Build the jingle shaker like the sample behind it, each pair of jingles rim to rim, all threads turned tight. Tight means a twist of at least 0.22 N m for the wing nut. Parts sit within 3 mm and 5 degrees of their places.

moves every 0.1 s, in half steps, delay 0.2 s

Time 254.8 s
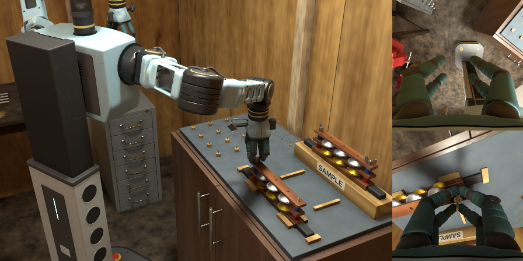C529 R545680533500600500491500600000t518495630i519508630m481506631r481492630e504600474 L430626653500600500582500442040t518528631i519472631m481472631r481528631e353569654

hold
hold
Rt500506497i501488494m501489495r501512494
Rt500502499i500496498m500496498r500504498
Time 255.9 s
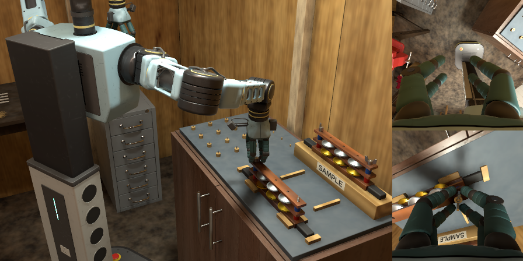C529 R545680533500600500495500600009t518489631i519514630m481512631r481487630e504600474 L430626653500600500582500442040t518528631i519472631m481472631r481528631e353569654

R496482499
R496466499i500499501r500500501
R498464499
R498470501500492500500
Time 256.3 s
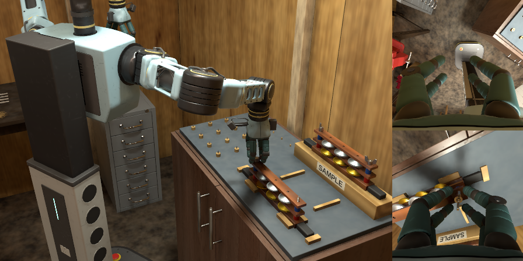C529 R545679533500600500495500600015t518485631i519516630m481515631r481485630e503600474 L430626653500600500582500442040t518528631i519472631m481472631r481528631e353569654

R502482509500454500500
R504490516500410500500e513506505
R504498518500380500500e515508506
R501500519500368500500e515508506
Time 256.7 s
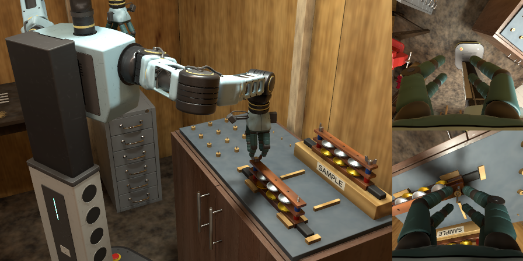C529 R546674534500600500479500598015t518485631i519516631m481515631r481484631e503599474 L430626653500600500582500442040t518528631i519472631m481472631r481528631e353569654

R498500516500366500500e514504508
R495498513500366500500e509500504
R490498508500366500500e502498501
R486498505500366500500e497496497
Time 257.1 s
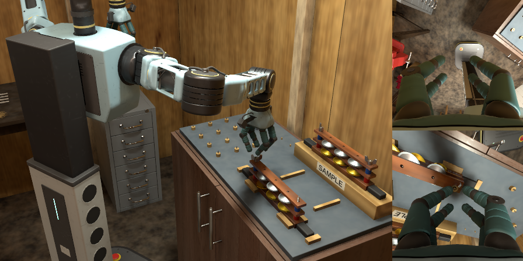C529 R546674537500600500421500561015t518485631i519516631m481515631r481484631e505600475 L430626653500600500582500442040t518528631i519472631m481472631r481528631e353569654

R482498499500366500500e493498496
R479498494500364500500e484496490
R478502488500364500500e485494494
R481508485500364500500e482492491
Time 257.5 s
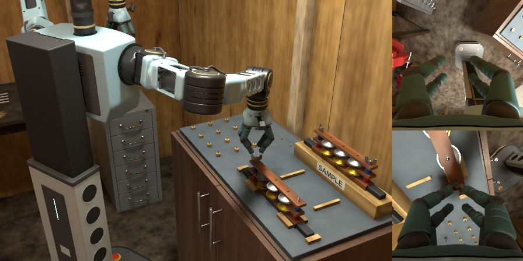C529 R544674538500600500404500473015t518485631i519516631m481515631r481484631e505600475 L430626653500600500582500442040t518528631i519472631m481472631r481528631e353569654

R484516481500362500500e482492491
R488520482500376500500e487494495
R493518494500456500500e500500500
R500514506500548500500e513504505
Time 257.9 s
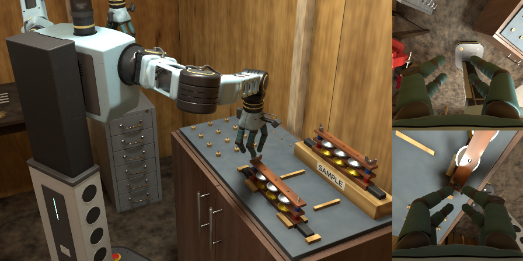C529 R541676535500600500456500410015t518485631i519516631m481515631r481484631e502599473 L430626653500600500582500443040t518528631i519472631m481472631r481528631e353569654

R507508514500608500500e520506509
R512502516500626500500e519510507
R515500514501628498500e517510506
R516498510501628498500e516508508
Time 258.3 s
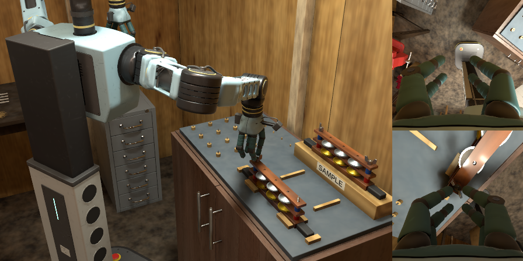C529 R542678536500600500435500424015t518485631i519516631m481515631r481484631e504600475 L430626653500600500582500442040t518528631i519472631m481472631r481528631e353569654

R517498505500628500500t500500501e514506508
R514498502500612500500e508506502
R502494501500534500500
R488488499500446500500i500499499
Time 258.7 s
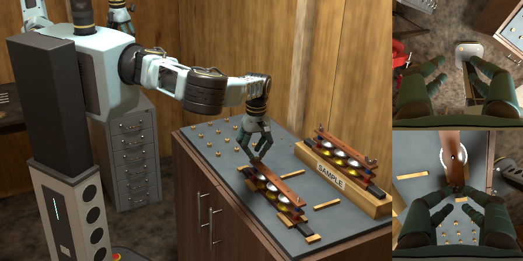C529 R545678538500600500400500492016t518484631i519516632m481515631r481484631e507601476 L430626653500600500582500442040t518528631i519472631m481472631r481528631e353569654

R479482494500384500500e484494492
R475478491500362500500e478494488
R479480486500358500500e473494485
R482484483500356500500e474492487
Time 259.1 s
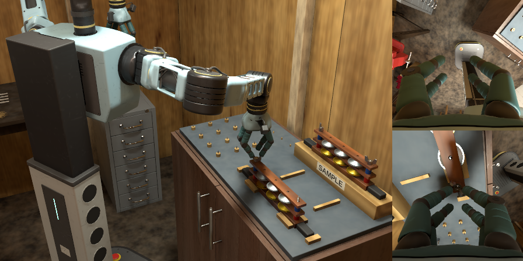C529 R544677538500600500404500473015t518485632i519515631m481515631r481484631e506600475 L430626653500600500582500442040t518528631i519472631m481472631r481528631e353569654

R487490480500356500500e476490490
R492496477500356500500e474492487
R496498476500356500500e478494490
R500498475500356500500e481496493
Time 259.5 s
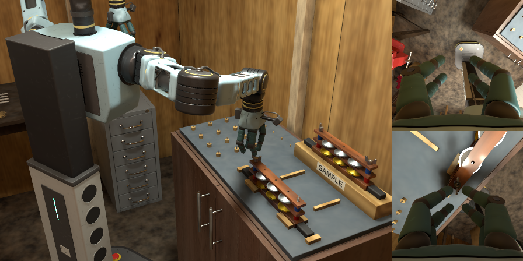C529 R541674535500600500460500408014t518485632i519515631m481515631r481484631e501599473 L430626653500600500582500443040t518528631i519472631m481472631r481528631e353569654

R506498479500356500500e487496495
R509500480500356500500e492496498
R515500483500356500500e498498499
R518500486500354500500e502500501
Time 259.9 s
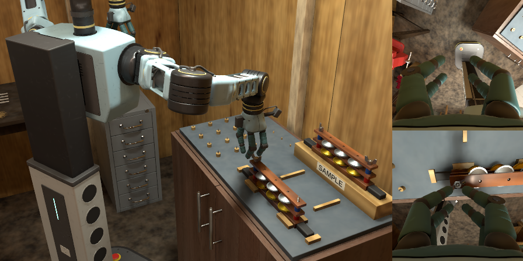C529 R541674531500600500546500411014t518485632i519515631m481515631r481484631e498598471 L430626653500600500582500442040t518528631i519472631m481472631r481528631e353569654

R521502491500356500500e508500502
R519508497500356500500e515504506
R520514503501356498500e519506507
R517518506501372498500e522506510
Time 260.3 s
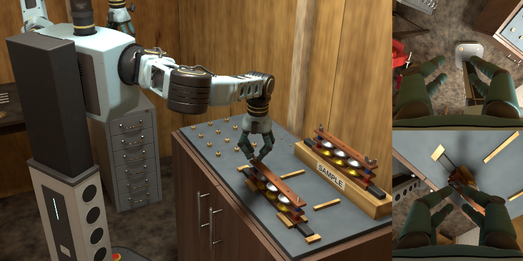C529 R544674529500600500598500480014t518485632i519515631m481515631r481484631e498598472 L430626653500600500582500442040t518528631i519472631m481472631r481528631e353569654

R506518502500454500500e513502505
R491514496498540499500
R487508495498564499500
R491502496501542498500
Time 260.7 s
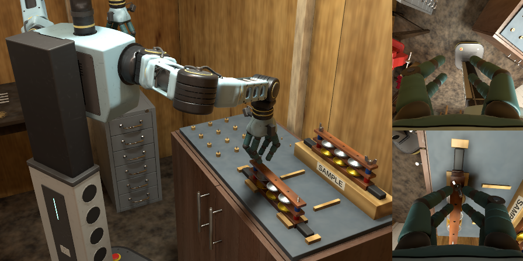C529 R548677529500600500587500549014t518485632i519515631m481515631r481484631e501599473 L430626653500600500582500442040t518528631i519472631m481472631r481528631e353569654

hold
hold
R498498499500500500500
R496498499500508500500
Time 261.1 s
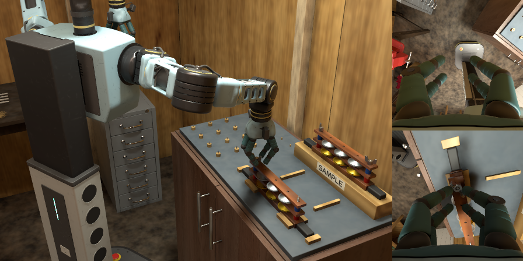C529 R546678529500600500598500522014t518485632i519515631m481515631r481484631e500598473 L430626653500600500582500442040t518528631i519472631m481472631r481528631e353569654

R488498499500548500500e496506499
R481498501500596500500e489504493
R477498502500628500500e491504496
R476500506500640500500e493502496
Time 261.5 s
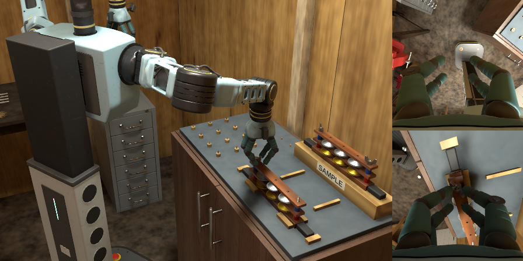C529 R546678529500600500599500513014t518485632i519515631m481515631r481484631e500598473 L430626653500600500582500442040t518528631i519472631m481472631r481528631e353569654

R479500511500644500500t500500499e497502497
R481498516500644500500i500500501e504504501
R485498519500644500500e508506502
R489498520500644500500e513508505
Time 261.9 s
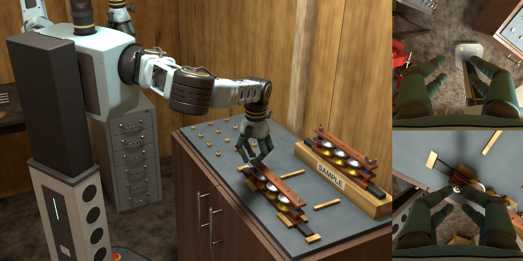C529 R542678530500600500577500436015t518484631i519516631m481515631r481484631e499599472 L430626653500600500582500442040t518528631i519472631m481472631r481528631e353569654

R494500521500644500500t501500500i500499500e517508506
R500500523501646498500e519510507
R505500522501646498500t501501500e520510509
R509500519501644498500e519510507
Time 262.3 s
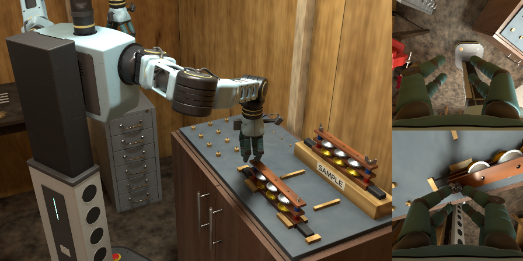C529 R541678533500600500499500400016t518484631i519516632m481515631r481484631e501600473 L430626653500600500582500442040t518528631i519472631m481472631r481528631e353569654

R512498516500644500500t500501500e520510509
R517498513502644501500e518508509
R519498507502644501500i500498499e514508508
R518498503501628498500e513506507
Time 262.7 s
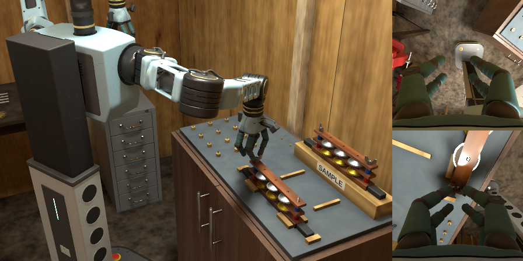C529 R542678537500600500422500438016t519484631i519516632m481515631r481484631e504602474 L430626653500600500582500442040t518528631i519472631m481472631r481528631e353569654

R504494501500546500500e505502503
R490488499500452500500
R479482494500386500500e484494492
R476478490500362500500e480494491
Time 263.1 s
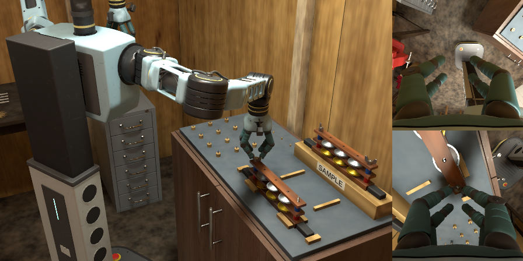C529 R546678538500600500400500504016t519484631i519516631m481515631r481484631e507603475 L430626653500600500582500442040t518528631i519472631m481472631r481528631e353569654

R477480486500358500500i500501500e474494487
R482484483500356500500i500501500e474492487
R487490480500356500500e474494487
R491494479500356500500e478494490
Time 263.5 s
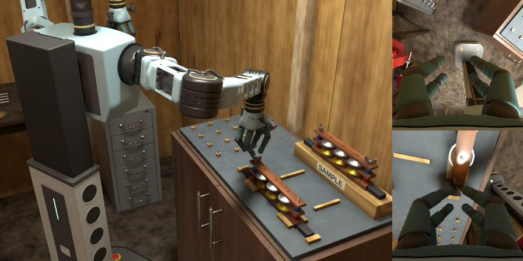C529 R542675537500600500425500434014t519485631i519515631m481515631r481484631e503602474 L430626653500600500582500443040t518528631i519472631m481472631r481528631e353569654

R496498476500356500500e478494490
R500500475500356500500e480494491
R506500477500356500500e487494495
R509498480500356500500e492496498
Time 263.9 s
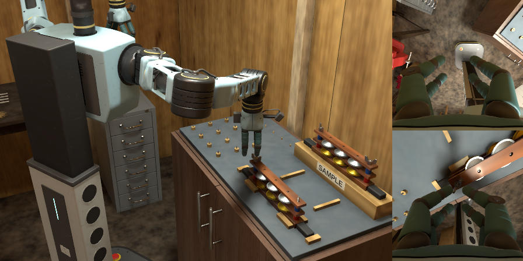C529 R541674533500600500504500400015t519485631i519516631m481515631r481484631e499600472 L430626653500600500582500443040t518528631i519472631m481472631r481528631e353569654

R515498483500356500500e498498499
R518500488500356500500e505500503
R520504493500356500500e511500505
R521508497500356500500e515500506
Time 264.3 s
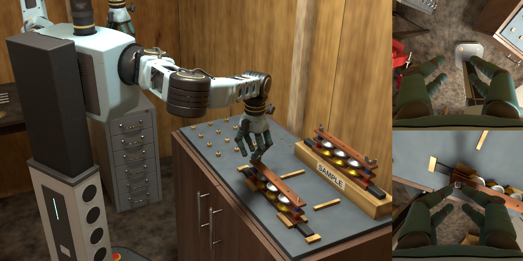C529 R542674530500600500580500440015t519485631i519516631m481515631r481484631e497600471 L430626653500600500582500442040t518528631i519472631m481472631r481528631e353569654

R520514501500356500500e519504507
R517518505500372500500e522504510
R504518501501454498500e509502504
R490514497501548498500e495500497
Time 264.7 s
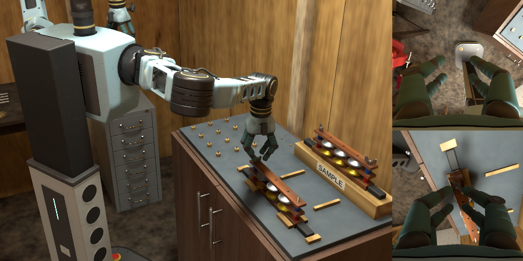C529 R546675529499600500597500524015t519485631i519516631m481515631r481484631e499600472 L430626653500600500582500442040t518528631i519472631m481472631r481528631e353569654

R479508494501614498500e487500495
R474502497500638500500e487500495
R473500501500642500500e489498495
R476498506500644500500e494502498
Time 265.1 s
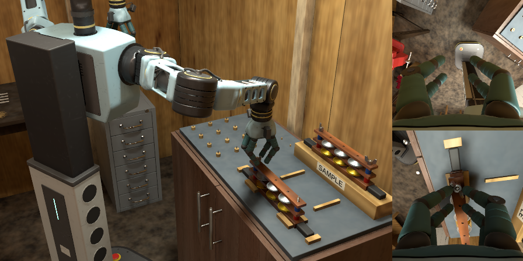C529 R546678529500600500598500519015t519485631i519516631m481515631r481484631e500600472 L430626653500600500582500442040t518528631i519472631m481472631r481528631e353569654

R479498511500644500500e498504499
R481498516500644500500i500499500e504504501
R485498519500644500500e508506502
R491500520500644500500e510508501
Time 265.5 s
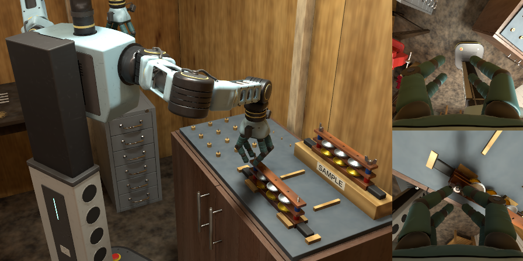C529 R542678530500600500577500436016t519484631i519516631m481515631r481484631e498600472 L430626653500600500582500442040t518528631i519472631m481472631r481528631e353569654

R494500521501644498500t499500500e515510506
R498500522501644498500e517510506
R505498522500646500500i500498500e522510510
R509498519502646501500e520512509
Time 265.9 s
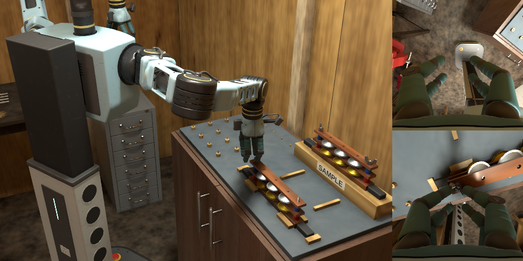C529 R541678533500600500499500400016t519484631i519516631m481515631r481484631e500602472 L430626653500600500582500442040t518528631i519472631m481472631r481528631e353569654

R514498516500644500500e522508510
R515500512500644500500t501500500e517510506
R518500509500644500500e515508506
R517498505501628498500t501501500e513506507
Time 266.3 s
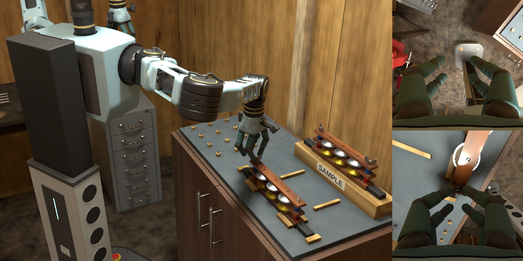C529 R543678537500600500422500438016t518484631i519516631m481515631r481484631e504604474 L430626653500600500582500442040t518528631i519472631m481472631r481528631e353569654

R504494501501546498500e503500503
R490488499500452500500
R479482494500386500500e484496492
R476478490500362500500e476496488
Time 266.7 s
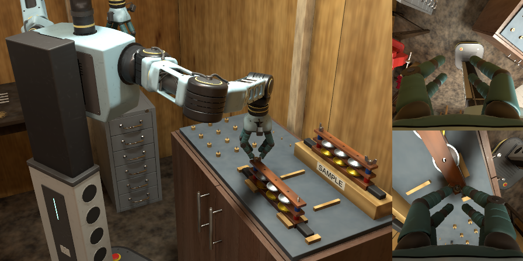C529 R545678538500600500400500500015t519484631i519516631m481515631r481484631e506604475 L430626653500600500582500442040t518528631i519472631m481472631r481528631e353569654

R479480486500358500500i500501500e476494488
R482484483500356500500i500501500e474492487
R487490480500356500500e474492487
R492494477500356500500e476494490
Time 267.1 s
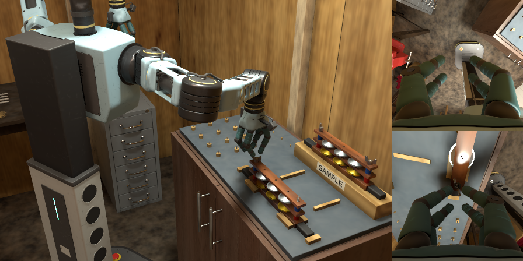C529 R542675537500600500425500434014t519485631i519515631m481515631r481484631e503604473 L430626653500600500582500443040t518528631i519472631m481472631r481528631e353569654

R496498476500356500500e481492493
R500500475500356500500e483494494
R506500477500356500500e487494495
R509498480500356500500e492496498
